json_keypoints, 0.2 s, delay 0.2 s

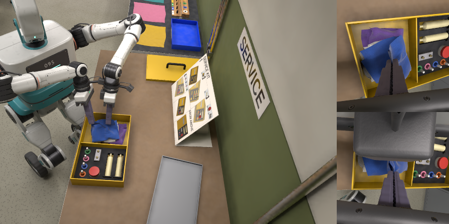R 412 3 105, 35 -12 -93, 59 -74 32, 2. L 465 60 101, 17 -28 -94, 65 -69 32, 2. Base. Camera 1079 -418 1131, -34 54 -77, 75 65 13
{"right": {"points": [370.4, 17.2, 216.0, 406.1, 11.0, 101.1, 418.8, -5.2, 108.0]}, "left": {"points": [445.2, 93.8, 214.5, 472.3, 52.2, 104.7, 457.8, 67.5, 97.6]}, "base": [0.0, 0.0, 0.000]}

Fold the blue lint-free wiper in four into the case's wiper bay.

{"right": {"points": [351.9, 38.6, 187.7, 395.2, 22.5, 76.4, 406.3, 7.8, 84.7]}, "left": {"points": [425.7, 115.6, 189.8, 459.3, 66.9, 84.9, 446.7, 80.0, 76.7]}}
